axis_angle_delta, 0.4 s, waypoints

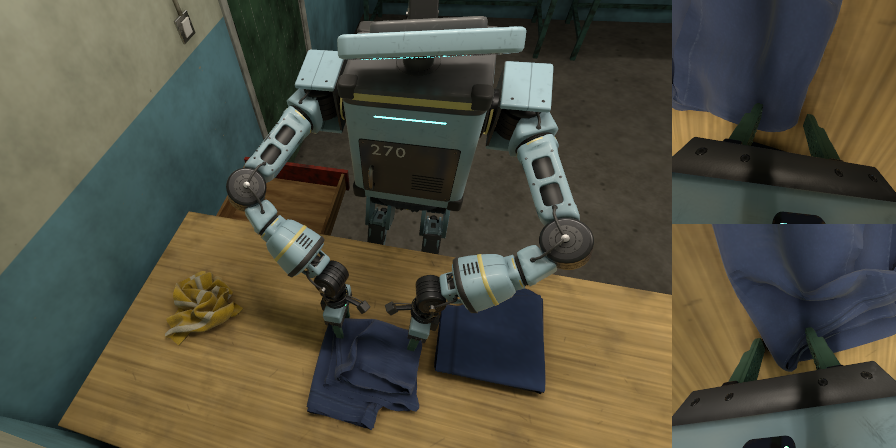R 456 -106 828, 17 11 -98, 98 0 17, 58. L 442 95 827, 18 -11 -98, -98 0 -18, 58. Base. Camera 839 88 1893, -55 -24 -80, -27 96 -10

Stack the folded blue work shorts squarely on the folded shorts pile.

right position: 0.0 0.2 -0.6; rotation: 0.12 0.75 0.65 0.1
left position: 0.1 -0.1 -0.6
base: 0.0 0.0 0.0
